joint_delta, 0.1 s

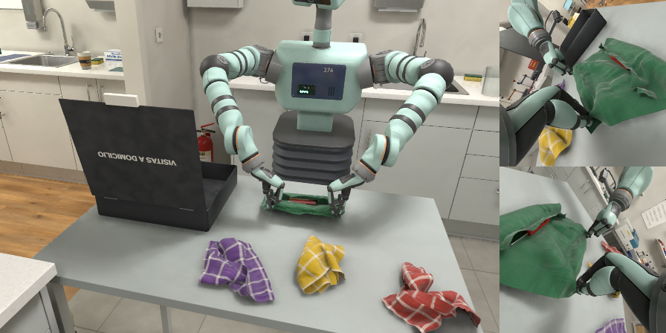R joints 98 39 -114 65 -31 36 93, 615 -82 53, 16 0 -99, 17 99 3, 0, tips 4 38 104, 15 38 104, 5 38 53. L joints 100 43 -117 74 -29 27 99, 597 93 50, 16 0 -99, -23 97 -4, 0, tips 12 -35 105, 15 -46 106, 6 -38 53. Torso joints 250. Base. Camera 1502 36 598, -88 -18 -43, -20 98 1

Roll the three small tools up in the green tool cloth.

R529539487581497430530500t510516495i502487494m500500500 L522528487563499435521501t502481492i502520491m500500500 B500500500
